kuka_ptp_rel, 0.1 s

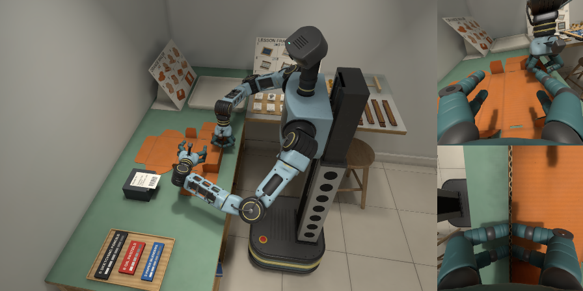R joints 55 34 -70 114 66 -89 73, 388 -42 25, 0 20 -98, 100 -1 0, 0, tips 19 -6 106, 19 6 107, -19 6 107, -19 -6 106. L joints 33 39 -32 88 118 -71 5, 499 87 130, 1 -96 -27, -98 4 -17, 80, tips 19 48 131, 19 -48 131, -19 -47 131, -19 55 130. Torso joints 626. Base. Camera 212 992 1027, 14 -72 -68, -99 -16 -3

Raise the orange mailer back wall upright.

R: PTP_REL {A1 -0.01, A2 0.02, A3 -0.01, A4 0.07, A5 -0.02, A6 0.00, A7 0.04}
L: PTP_REL {A1 3.42, A2 -1.82, A3 -1.70, A4 -4.49, A5 -0.97, A6 -1.08, A7 4.60}
